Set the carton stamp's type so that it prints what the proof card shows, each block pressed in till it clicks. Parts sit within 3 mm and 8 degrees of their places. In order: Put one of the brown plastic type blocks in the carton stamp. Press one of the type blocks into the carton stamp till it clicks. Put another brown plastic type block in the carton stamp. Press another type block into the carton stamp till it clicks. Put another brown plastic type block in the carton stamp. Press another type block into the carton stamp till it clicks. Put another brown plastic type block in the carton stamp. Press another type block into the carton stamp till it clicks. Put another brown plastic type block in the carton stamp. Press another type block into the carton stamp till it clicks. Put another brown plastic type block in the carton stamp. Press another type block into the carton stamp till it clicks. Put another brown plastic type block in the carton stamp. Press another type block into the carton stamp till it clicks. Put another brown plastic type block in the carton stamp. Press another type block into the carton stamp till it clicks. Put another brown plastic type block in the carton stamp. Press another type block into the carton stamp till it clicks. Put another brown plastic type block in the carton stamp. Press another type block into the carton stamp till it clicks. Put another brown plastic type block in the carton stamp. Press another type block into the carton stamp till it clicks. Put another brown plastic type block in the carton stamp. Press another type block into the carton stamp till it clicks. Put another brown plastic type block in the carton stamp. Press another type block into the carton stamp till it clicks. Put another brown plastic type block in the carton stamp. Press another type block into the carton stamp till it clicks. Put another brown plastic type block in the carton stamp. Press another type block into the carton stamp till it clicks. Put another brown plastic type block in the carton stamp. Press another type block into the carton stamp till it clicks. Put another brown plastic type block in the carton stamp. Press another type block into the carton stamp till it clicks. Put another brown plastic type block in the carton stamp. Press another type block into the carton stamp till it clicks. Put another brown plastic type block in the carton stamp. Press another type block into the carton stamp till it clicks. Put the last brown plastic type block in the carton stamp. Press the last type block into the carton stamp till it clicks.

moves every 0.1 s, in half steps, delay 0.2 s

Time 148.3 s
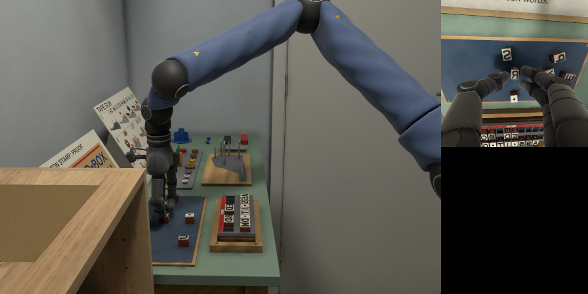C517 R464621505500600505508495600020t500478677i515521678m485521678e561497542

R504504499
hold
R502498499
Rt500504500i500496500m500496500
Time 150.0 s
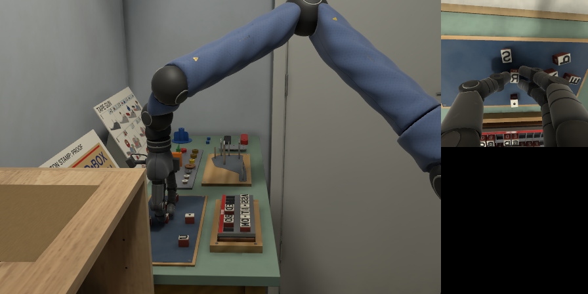C517 R464623505500600505508495600013t500482676i515517677m485518677e561497543

R517436504503498497500
R537438513506498498500e530474498
R560450525507498496500
R577468535506498495500
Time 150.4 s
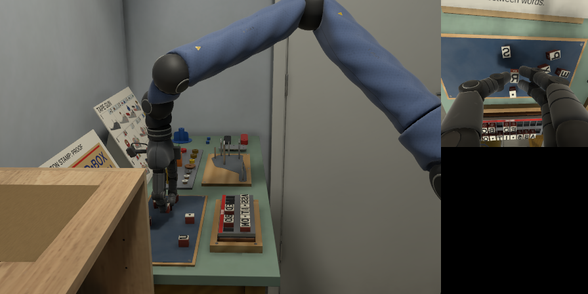C517 R466613505501600507507493600013t500482676i515517677m485518677e567491541

R584484537506498495500
R585494535507500496500
R587498534507500496500
R587498534506498495500
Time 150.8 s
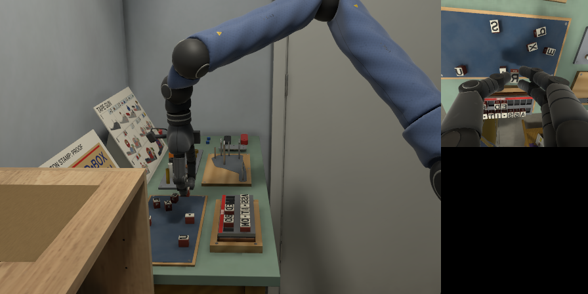C517 R483607513503599511505489599013t500482676i515517677m485518677e580488548

R585498535508498494500
R576500530508498494500
R562502523506498495500
R543506516506498495500e513506512
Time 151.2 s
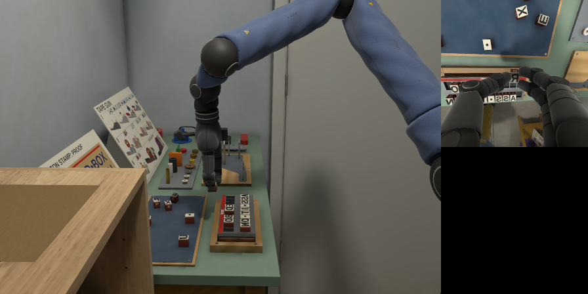C517 R500607520505599516504484599013t500482676i515517677m485518677e592486554

R525508511
R511506504503500497500
R506502500
hold
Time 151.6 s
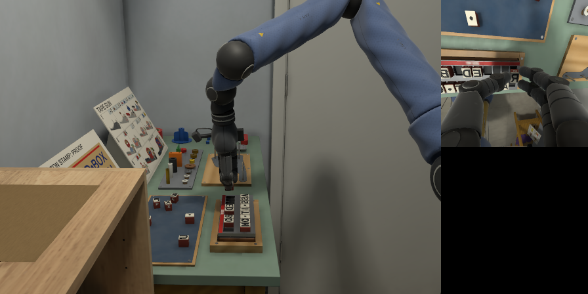C517 R508609524507598519502481598013t500482676i515517677m485518677e594487556

hold
hold
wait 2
R504504499
R504510499
